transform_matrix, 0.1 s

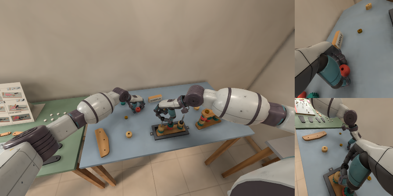R 516 -225 939, -14 18 -97, 81 59 0, 10, tips 24 37 133, 26 77 136, 9 56 78. L 750 -114 805, 0 0 -100, -50 86 0, 50, tips 21 -23 153, 34 -93 155, 9 -93 155. Camera 138 -22 1528, 69 -19 -70, -27 -96 0
right matrix: -0.572 0.809 -0.136 0.516 0.787 0.588 0.184 -0.225 0.229 -0.001 -0.973 0.939; gripper: 0.010; thumb: 0.024 0.037 0.133; index: 0.026 0.077 0.136; middle: 0.009 0.056 0.078
left matrix: -0.863 -0.504 0.000 0.750 -0.504 0.863 0.001 -0.114 -0.001 0.001 -1.000 0.805; gripper: 0.050; thumb: 0.021 -0.023 0.153; index: 0.034 -0.093 0.155; middle: 0.009 -0.093 0.155

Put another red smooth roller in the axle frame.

right matrix: -0.573 0.809 -0.136 0.516 0.787 0.588 0.184 -0.225 0.229 -0.002 -0.973 0.928; gripper: 0.000; thumb: 0.025 0.041 0.132; index: 0.027 0.071 0.133
left matrix: -0.863 -0.504 0.000 0.750 -0.504 0.863 0.001 -0.114 -0.001 0.001 -1.000 0.804; gripper: 0.045; thumb: 0.021 -0.028 0.153; index: 0.034 -0.089 0.155; middle: 0.009 -0.089 0.155
